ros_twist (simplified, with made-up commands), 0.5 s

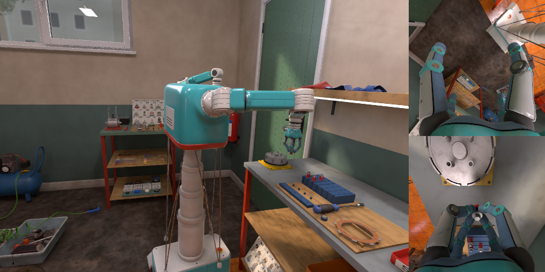R 517 -198 124, 0 0 -100, 60 -80 0, 13, tips 0 -12 123, 13 0 123, 0 14 123, -13 0 122. L 299 363 330, 0 0 -100, 0 -100 0, 126, tips 0 73 123, 73 0 123, 0 -73 123, -73 0 123. Base. Camera -366 -1096 482, 36 90 -24, 93 -36 3

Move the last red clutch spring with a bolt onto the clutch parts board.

right_twist: {linear: {x: -0.013, y: -0.213, z: -0.005}, angular: {x: 0.00, y: 0.00, z: 0.00}}
right_gripper: {position: 0.000}
right_thumb: {thumb_x: 0.000, thumb_y: 0.000, thumb_z: 0.000}
right_index: {index_x: 0.000, index_y: 0.000, index_z: 0.000}
right_middle: {middle_x: -0.002, middle_y: -0.001, middle_z: -0.002}
right_ring: {ring_x: 0.000, ring_y: 0.000, ring_z: 0.000}
left_twist: {linear: {x: 0.000, y: 0.000, z: 0.000}, angular: {x: 0.00, y: 0.00, z: 0.00}}
left_gripper: {position: 0.126}
left_thumb: {thumb_x: 0.000, thumb_y: 0.000, thumb_z: 0.000}
left_index: {index_x: 0.000, index_y: 0.000, index_z: 0.000}
left_middle: {middle_x: 0.000, middle_y: 0.000, middle_z: 0.000}
left_ring: {ring_x: 0.000, ring_y: 0.000, ring_z: 0.000}
cmd_vel: {linear: {x: 0.000, y: 0.000}, angular: {z: 0.000}}
